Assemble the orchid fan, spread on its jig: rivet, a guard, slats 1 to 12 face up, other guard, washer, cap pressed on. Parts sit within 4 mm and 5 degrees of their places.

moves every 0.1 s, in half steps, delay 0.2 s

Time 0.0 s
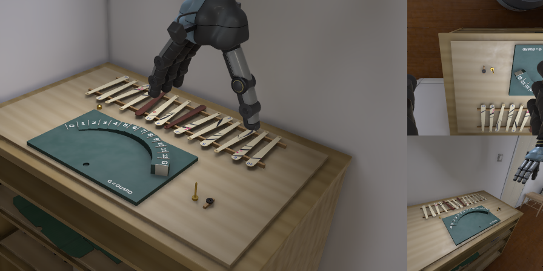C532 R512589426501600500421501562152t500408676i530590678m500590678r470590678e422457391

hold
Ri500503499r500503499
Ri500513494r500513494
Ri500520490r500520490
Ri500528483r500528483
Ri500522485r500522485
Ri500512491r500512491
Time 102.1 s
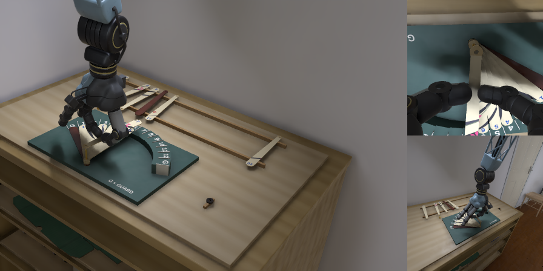C532 R454655492495600504423493563006t500484658i530611667m500513660r470614666e441481445

R501510498
R501512498
R500516500
R500516500
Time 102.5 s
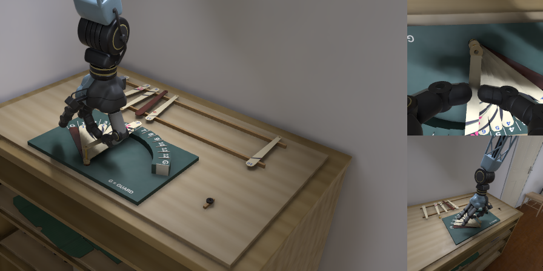C532 R454656492495600504423493563006t500484658i530611667m500513660r470614666e442481445

R500516500
R500518500
R498520499
R498518499
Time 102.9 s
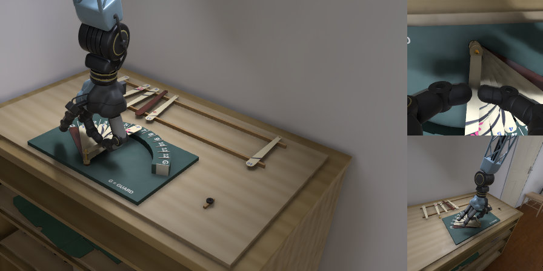C532 R454659492494600504423493564006t500484658i530611667m500513660r470614666e443484447

R498512499
R500508500
hold
hold
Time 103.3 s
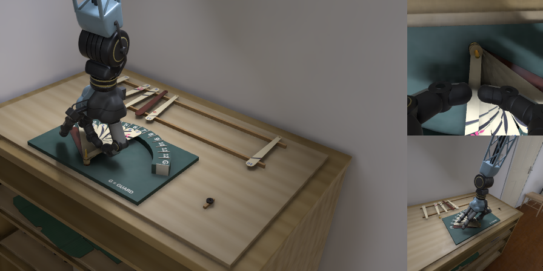C532 R454662492494600504423493564006t500484658i530611667m500513660r470614666e444486450

R500500500
hold
hold
Rt500502499m500498499r500501499
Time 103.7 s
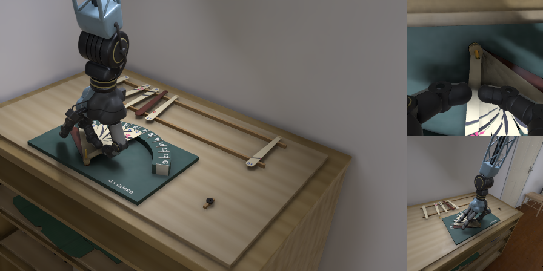C532 R454663492495600505423493563006t500484658i530611667m500513660r470614666e444486450

Rt500500501m500499500r500501500
Rt500499500m500501500
Rr500501499
Rt500498500m500502500r500500501
Rt500498500m500502500r500501500
